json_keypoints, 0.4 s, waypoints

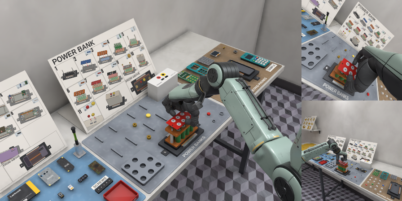R 526 -57 923, 0 0 -100, 99 17 0, 24, tips 22 26 129, 23 86 130, 8 53 84, -13 49 74. Base. Camera -53 497 1665, 62 -46 -64, -62 -79 -3
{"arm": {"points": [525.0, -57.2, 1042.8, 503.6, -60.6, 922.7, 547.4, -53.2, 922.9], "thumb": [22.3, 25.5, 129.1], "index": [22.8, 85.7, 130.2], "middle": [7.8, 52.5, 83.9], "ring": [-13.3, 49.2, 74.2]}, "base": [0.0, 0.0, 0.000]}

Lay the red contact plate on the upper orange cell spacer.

{"arm": {"points": [526.4, -55.1, 1040.7, 511.4, -58.9, 920.8, 540.8, -53.9, 920.7], "thumb": [22.5, 28.8, 128.0], "index": [22.8, 82.5, 129.0], "middle": [7.8, 52.5, 84.6], "ring": [-13.4, 49.2, 74.2]}}
